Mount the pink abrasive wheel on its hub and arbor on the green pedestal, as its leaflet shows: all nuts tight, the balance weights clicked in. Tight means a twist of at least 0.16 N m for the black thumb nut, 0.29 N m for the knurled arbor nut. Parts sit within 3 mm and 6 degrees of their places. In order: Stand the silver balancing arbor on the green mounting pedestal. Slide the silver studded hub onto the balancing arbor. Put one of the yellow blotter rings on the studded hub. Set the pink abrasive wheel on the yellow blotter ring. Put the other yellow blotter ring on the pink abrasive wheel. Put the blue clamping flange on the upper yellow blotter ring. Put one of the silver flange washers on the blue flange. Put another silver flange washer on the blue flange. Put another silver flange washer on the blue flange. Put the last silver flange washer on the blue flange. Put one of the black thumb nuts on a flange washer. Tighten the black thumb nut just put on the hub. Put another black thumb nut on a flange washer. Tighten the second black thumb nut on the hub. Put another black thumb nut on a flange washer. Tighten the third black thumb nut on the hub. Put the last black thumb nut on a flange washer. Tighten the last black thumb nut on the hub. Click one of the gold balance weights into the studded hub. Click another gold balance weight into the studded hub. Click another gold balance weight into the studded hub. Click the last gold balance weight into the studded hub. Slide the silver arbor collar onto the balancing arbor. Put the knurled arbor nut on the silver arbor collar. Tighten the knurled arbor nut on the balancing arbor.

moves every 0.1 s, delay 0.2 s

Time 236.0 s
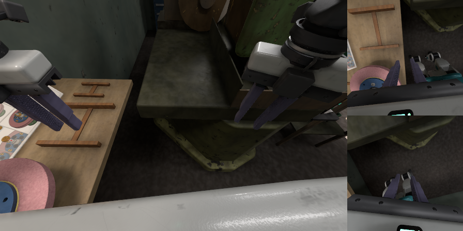C554 R548570292500600500589500454035e618497267 L436569288500600500600500505034e373522254 E495554

B526500492
B539500488
B549499485
B555499482
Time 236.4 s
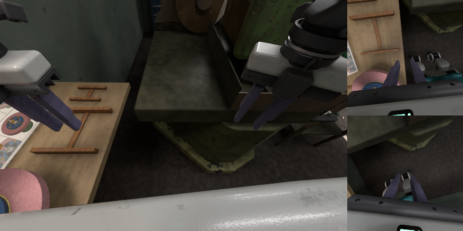C554 R548570293500600501589500454035e618497265 L436568288500600500600500505034e373522252 E495554

L500500500 B558499481
B557499482
B553499483
B545499486
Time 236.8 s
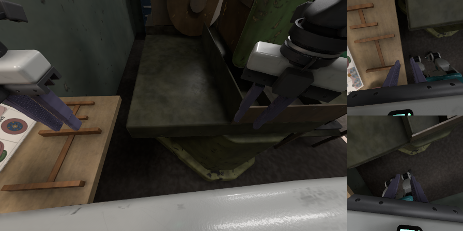C554 R548570292500600500589500454035e618496264 L436569288500600500600500505034e373522250 E495554

B534500489
B520500493
B508500499
B510500511
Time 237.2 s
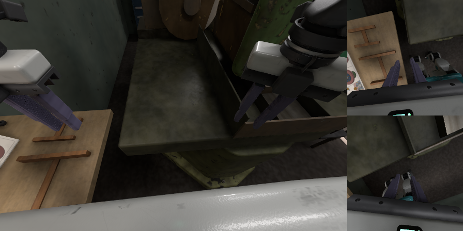C554 R548570292500600500589500454035e618496265 L436569288500600499600500505034e373522252 E495554

B524500524
R498501503 B535501533
B535501533
B525501522
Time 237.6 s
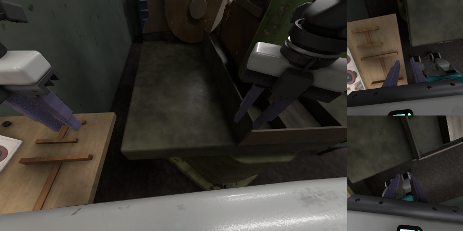C554 R548570293500600501589500454035e619497263 L436568288500600500600500505034e373522254 E495554

L500499496
L501499497500500500500
R501499498
hold
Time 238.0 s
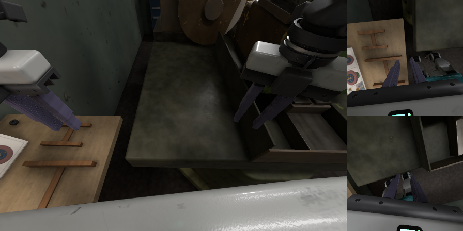C554 R548570292500600500589500454035e618496267 L436569288500600499600500505034e373522254 E495554

hold
hold
hold
L489504504501496501505
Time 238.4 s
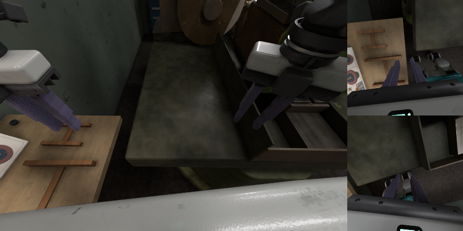C554 R548570292500600500589500454035e618496266 L436569288500600499600500505034e373522254 E495554

L476508509502491502500
L464512512503487503500
L457514514504484504500
L454515516504482504500
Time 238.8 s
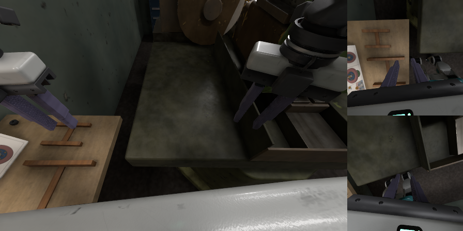C554 R548570292500600500589500454035e618496266 L429571291498600501599502514039e371524251 E495554

L452515517504482504500
L452516516504482505500
L452516516504482505500
L452515517505482505500
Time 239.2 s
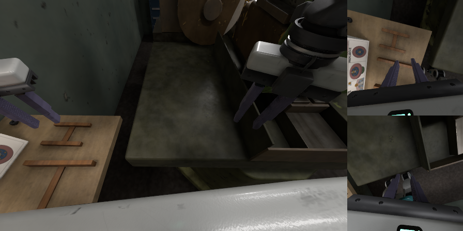C554 R548570292500600500589500454035e618496266 L408578298491599505591506541039e367530240 E495554

L452515516505482505500
L452515516505482505500
L452515516505482505500
L452515517505482505500e501500499
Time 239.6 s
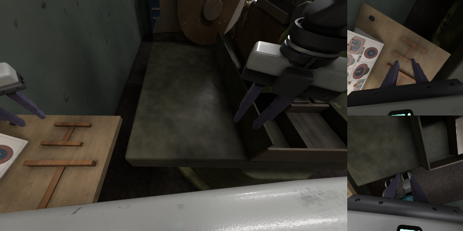C554 R548570292500600500589500454035e618496266 L386585304483598507576508565039e365533234 E495554

L452516517504482504500
L452515517505482504500
L452515516505482505500
L453515516505482505500
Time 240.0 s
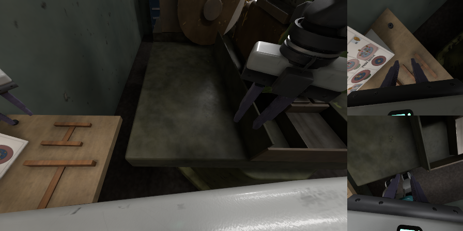C554 R548570292500600500589500454035e618496266 L364592311475597507554508584039e365534234 E495554

L453515517505482505500
L454516517505483505500
L455516516504483505500
L458517515504484505500
